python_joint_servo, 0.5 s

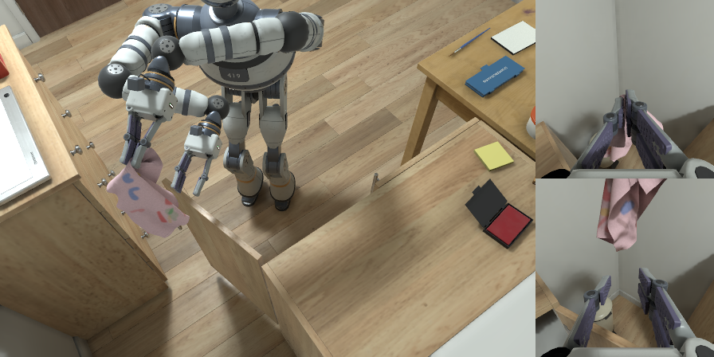R joints 117 8 71 110 22 101 113, 524 -4 954, 97 -11 -21, -11 -99 1, 44. L joints 147 6 77 70 66 60 71, 615 -21 1206, 94 -10 -31, -10 -99 0, 3. Torso joints 410. Camera 1015 395 1866, -50 -19 -84, -20 97 -10
right.servo_j([2.050, 0.137, 1.246, 1.925, 0.384, 1.762, 1.964])
right.gripper.move(0.044)
left.servo_j([2.566, 0.106, 1.337, 1.223, 1.156, 1.055, 1.233])
left.gripper.move(0.003)
torso.move(0.410)

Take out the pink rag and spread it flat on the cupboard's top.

right.servo_j([2.009, -0.119, 1.291, 1.465, 0.469, 1.846, 1.910])
left.servo_j([2.552, -0.203, 1.287, 0.852, 1.175, 1.269, 1.290])
left.gripper.move(0.005)
